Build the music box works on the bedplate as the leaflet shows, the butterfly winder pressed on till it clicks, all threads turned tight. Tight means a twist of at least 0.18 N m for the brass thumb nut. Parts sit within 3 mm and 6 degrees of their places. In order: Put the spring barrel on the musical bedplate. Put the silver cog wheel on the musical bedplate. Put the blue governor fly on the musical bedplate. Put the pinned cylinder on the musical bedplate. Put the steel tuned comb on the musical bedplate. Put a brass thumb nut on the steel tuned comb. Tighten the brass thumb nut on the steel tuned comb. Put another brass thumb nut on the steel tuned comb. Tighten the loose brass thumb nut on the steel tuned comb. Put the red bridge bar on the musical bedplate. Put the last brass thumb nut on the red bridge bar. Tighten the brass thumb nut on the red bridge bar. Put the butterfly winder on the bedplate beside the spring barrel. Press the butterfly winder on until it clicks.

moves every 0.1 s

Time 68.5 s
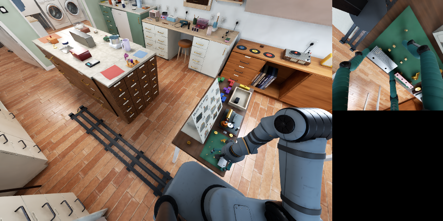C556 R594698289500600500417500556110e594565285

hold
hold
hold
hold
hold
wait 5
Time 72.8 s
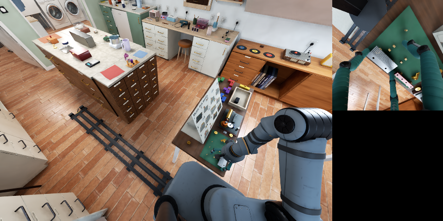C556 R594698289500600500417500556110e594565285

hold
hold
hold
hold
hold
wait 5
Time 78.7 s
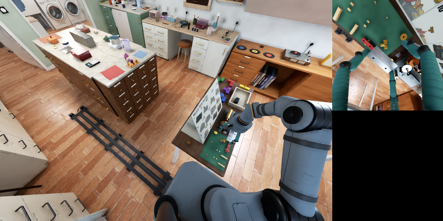C556 R615684328505600498418506557110e604565292

R526495549502500501500
R526495549502500501500
R526496549
R526497549501500500500
R525498548502500501500
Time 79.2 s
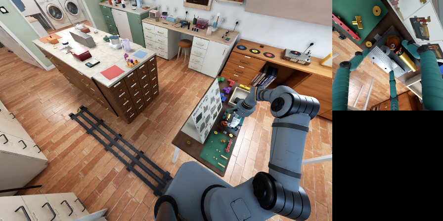C556 R628681354502600499418503557110e611576308

R522503542
R518508534502500500500
R513511524501500500500
R509510516501500501500
R505508509
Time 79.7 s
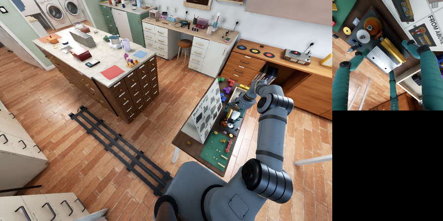C556 R637685370499600500418500557110e615591319

R503505504
hold
hold
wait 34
R499501500
R499502500
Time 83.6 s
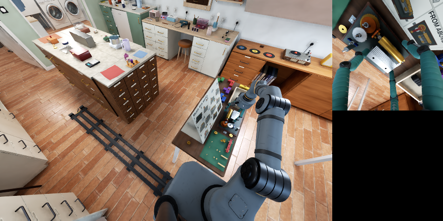C556 R637687372500600501418499557110e615593320

R499503500
R500504500
R500504500
R500504499
R500504500
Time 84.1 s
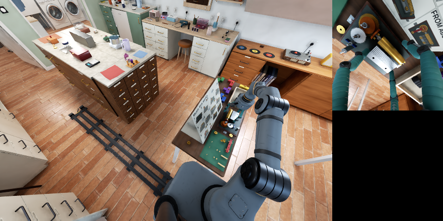C556 R637689371499600500418499557110e615594321

R500504500
R500504500
R500504500
R500504500
R500504500
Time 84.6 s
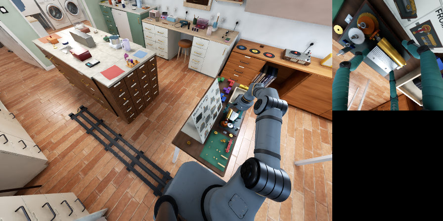C556 R637692372499600501418499557110e615596321

R500504500
hold
hold
hold
hold
hold
hold
hold
R500501500
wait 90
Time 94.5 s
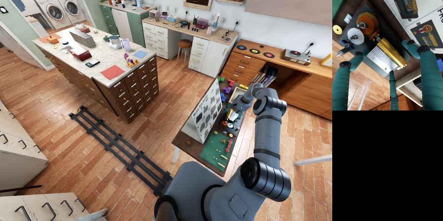C556 R637692372500600500418500557110e615596321

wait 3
R500501500501499500510
R500501500501499500508
R500501500500500500500
hold
hold
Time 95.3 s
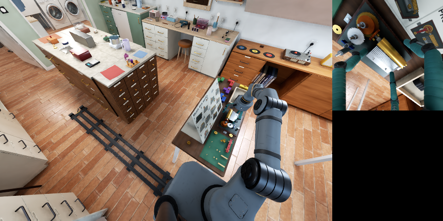C556 R637693371500600501417500556120e615596321

R500496500
R500491500500500500487
R498484498500498500500
R495478496500496500478
R490476491500492500500
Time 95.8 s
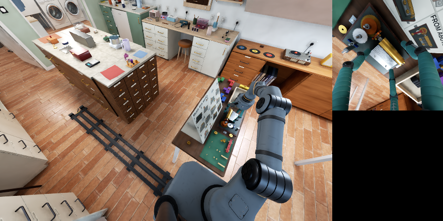C556 R636686371500600501416499554099e615591319

R484480485500487500482e494475484
R478487479500482501500
R473494475499479501479
R470500473499477500500
R468504473499476500482
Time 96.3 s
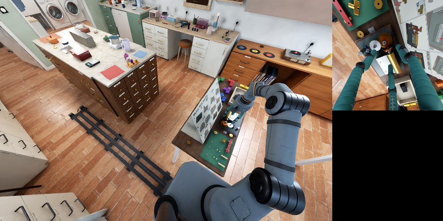C556 R624680359500600501403500523068e610577310

R468505472500475501500
R469505471500475501479
R470506471499476500500
R469508472499477500488
R472511475499479501500
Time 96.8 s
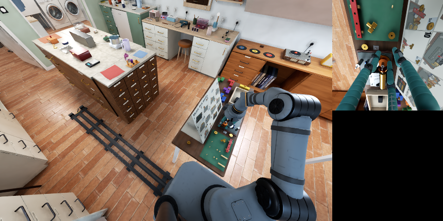C556 R607683344500600501403501477040e602569301

R477515479499483501500
R483516485499488501500e492506498
R489515490500492500500e495508498
R494510495500496500500
R497506498
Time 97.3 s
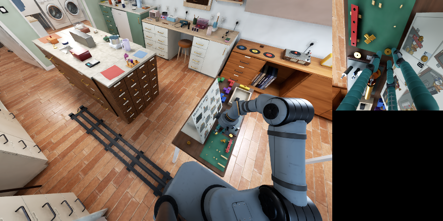C556 R599692337500600501410501457037e597572299

R499504499
hold
hold
hold
R500500500
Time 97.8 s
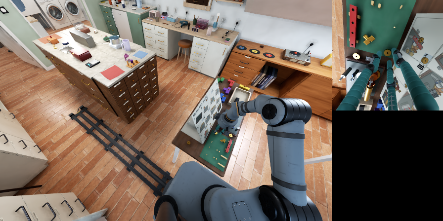C556 R599692337500600501410500457037e597572300

R500502500
R500507500500499500500
R500511500
R500511500
R500509500
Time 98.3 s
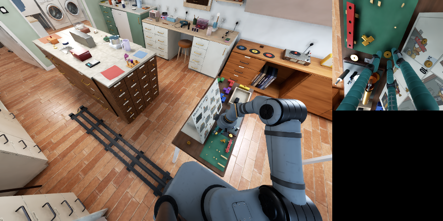C556 R599696336500600501410500457037e597575301

R500506500
R500503500
hold
hold
R500500500500500500483
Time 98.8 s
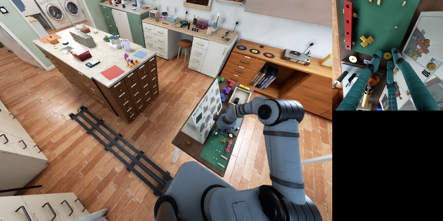C556 R599698336500600501410500457037e598576302

hold
hold
hold
hold
hold
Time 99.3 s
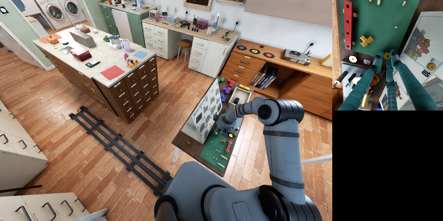C556 R599698336500600501410500457024e598576302

R500500500500500500493
R500500500500500500504
hold
hold
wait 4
R500495500
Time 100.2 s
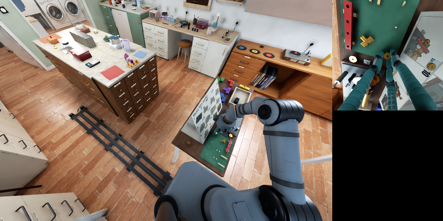C556 R599698336500600501410500457024e597576302

R500488500
R502479501499497500500
R505472503499493500500
R512468509500488500500
R520469515500482500500
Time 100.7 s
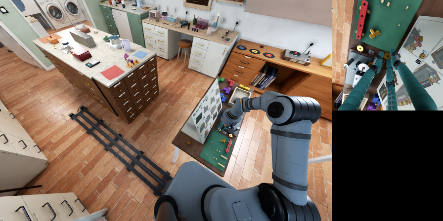C556 R602684339499600501417500445024e599569298

R529475521500475500500
R536483526500471500500
R541491530500469500500
R543495532501467499500
R545498533501466499500
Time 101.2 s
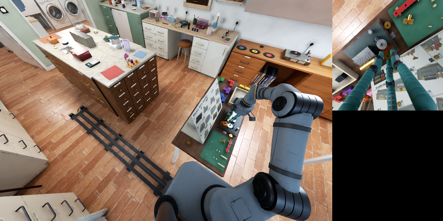C556 R623677354498600500459499409024e609571304

R545500532501467498500
R544502531501469498500
R542503530501471499500
R535508526501476499500
R527513521502482499500
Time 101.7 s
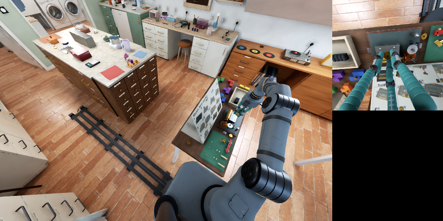C556 R643680369498600500509500400024e618589317

R519513514501488499500
R512511508501493499500
R506508505
R503505502
hold
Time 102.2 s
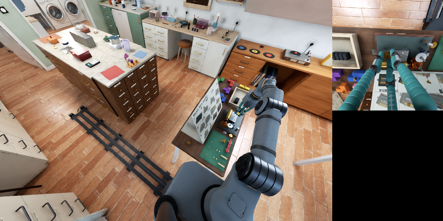C556 R648684372499600501518501402024e620600322

hold
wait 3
R500501500
R499503500500499499500
R499504500
R500505500500500499500
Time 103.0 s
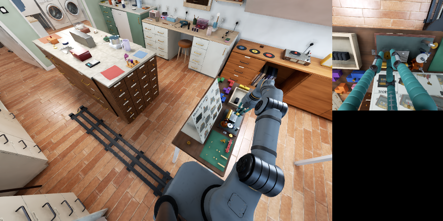C556 R648686372500600501518501402024e619600322

R500506499
R500506500
R500504500
hold
hold
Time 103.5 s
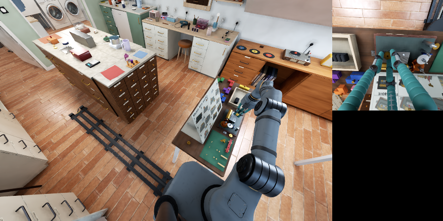C556 R648687372501600501518501402024e619601322

R500502500500514500500
R500502500500530501500
R500502500500543501500e501506500
R500502500500552500500
R500502500500556500500
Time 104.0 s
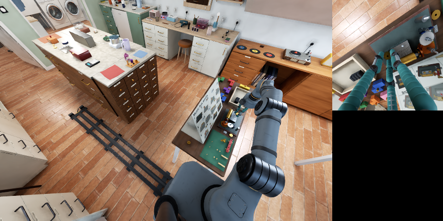C556 R648686372501600501452501412024e619600322

R500502500500557501500
R500502500500558501500
R500502500500558500500e500502499
R500502500500557500500
R500502500501557501500
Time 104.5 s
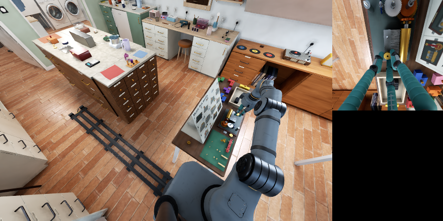C556 R648686372501600500400501499024e619601322

R500502500501557501500
R500502500500558501500
R500502500500557501500
R500502500500557500500e501503499
R500502500500558500500
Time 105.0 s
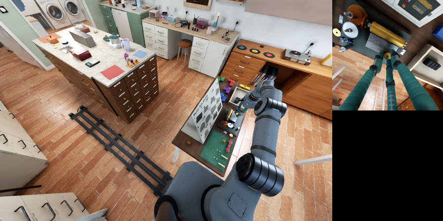C556 R648686372500600500450500587024e619600322

R500502500500558500500
R500502500500557500500
R500502500500557500500
R500502500501558500500
R500502500501557500500
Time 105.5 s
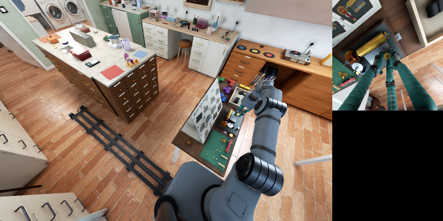C556 R648686372501600501551499586024e619600322

R500502500500557501500
R500502500500557501500e501504500
R500502500500557500500
R500501500500557500500
R500501500500558500500
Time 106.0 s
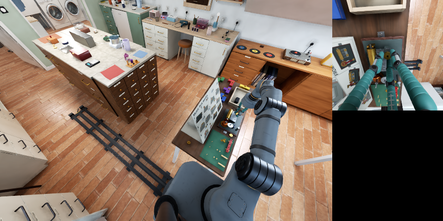C556 R648686372500600500600500498024e619600322

R500501500500556500500
R500501500500548501500
R500501500500537501500e501503499
R500501500500521500500
hold
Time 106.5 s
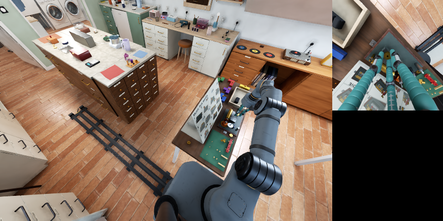C556 R648686372500600500578500437024e619600322

hold
hold
R500501500500485500510
R500501500500469500506
R500501501500455500500
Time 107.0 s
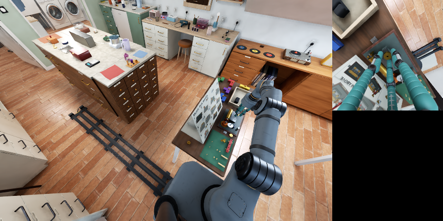C556 R648687372500600500593500463030e619600322

R500500501500446500500
R500500500500441500500
R500500500500441499500
R500500500500442499500
R500500500500441500500
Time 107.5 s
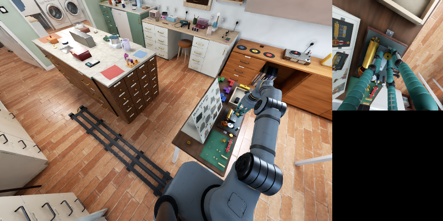C556 R648687372501600500577499564030e619600322

R500500500500440500500
R500500500500441500500
R500500500500441500500
R501500500500441500500
R500500500499441500500
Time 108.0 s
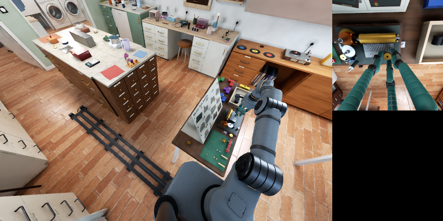C556 R648687372500600501478499597030e619600322

R500500500499441500500
R500500500500441500500
R500500499500441500500
R500500499500441500500e501501498
R500500500500441500500
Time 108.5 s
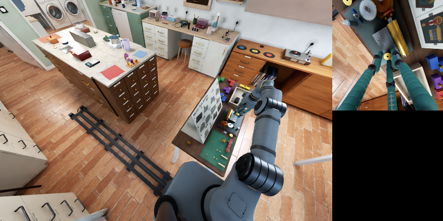C556 R648687372500600501403500525030e619600322

R500500500500441500500
R499500500500441500500
R500500500500441499500
R500500500500441499500
R500500500499441500500
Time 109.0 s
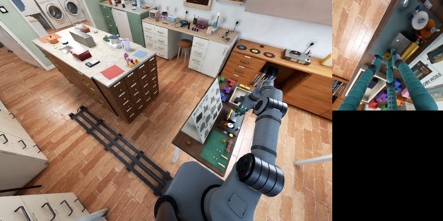C556 R648687372500600501433501425030e619600322

R500500500499441500500
R500500500500441500500
R500500500500442500500
R500500500500450499500
R499501500500464499491
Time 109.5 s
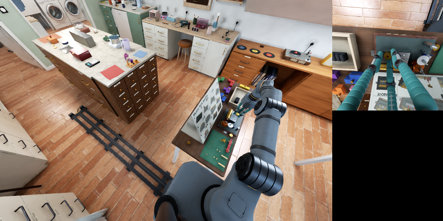C556 R648687372500600501526500404030e619600322

R500500500500493500500
R501500500500522500500e501504499
R500500500500543500500
R500500500500554500500
R500500500500559501495
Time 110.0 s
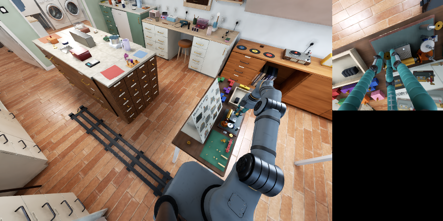C556 R648687372500600500468500405024e619601322

R500500500501560500500
R500500500501559500500
R500500500500559501500e500503499
R500500500500560501500
R500500500501559500500
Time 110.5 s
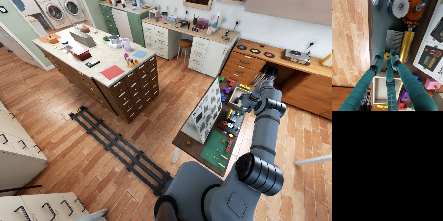C556 R648687372500600500401501486024e619601322

R500500500501559500500e502501500
R500500500501559501500
R500500500501559501500
R500500500500559500500
R500500500500560500500
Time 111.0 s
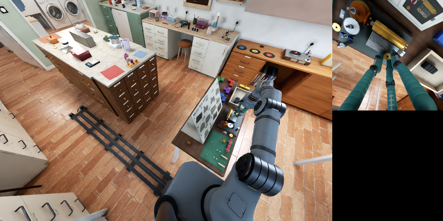C556 R648687372500600500442500582024e619601322

R500500500500559500500
R500500500501559500500e502502498
R500500500501559500500
R500500500501559500500
R500500500500560501500
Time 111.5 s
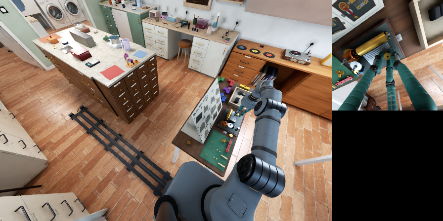C556 R648687372501600500546499589024e619601322

R500500500500560501500
R500500500500559500500
R500500500500559500500
R500500500500559500500
R500500500500559500500
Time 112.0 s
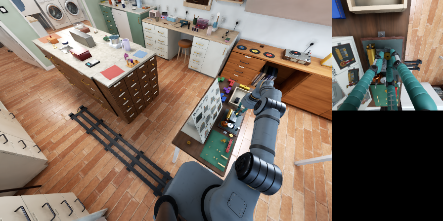C556 R648687372500600500600500499024e619601322

R500500500500557500500e499498499
R500500500500550500500
R500500500500539500500
R500500500500522500500
hold
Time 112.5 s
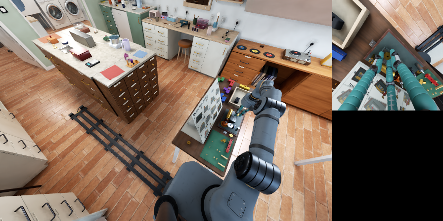C556 R648687372500600500577500436024e619600323

hold
hold
R500500500500485500510
R500500500500469500506
R500500500500455500500
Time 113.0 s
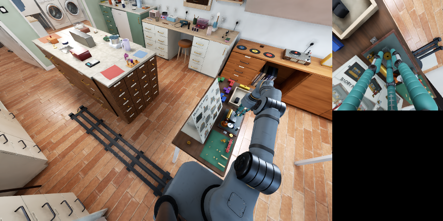C556 R648687372500600500592500462030e619600323

R500500500500447500500
R500500500500442500500e501502497
R500500501500441500500
R500500500500441500500
R499500500500440500500
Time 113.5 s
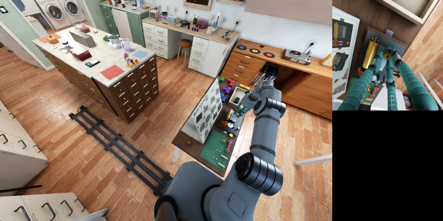C556 R648687372500600500578500563030e619601322

R500500500500440500500
R500500500500441500500
R500500500500442500500
R500500500500441500500
R500500500500441500500
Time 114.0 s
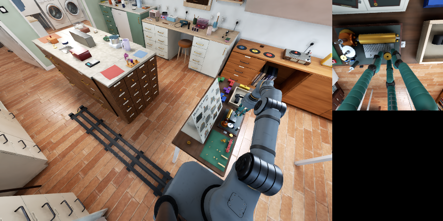C556 R648687372500600500479500598030e619600322

R500500500500441500500
R500500500500441500500
R500500500500441500500
R500500500500441500500
R500500500500441499500
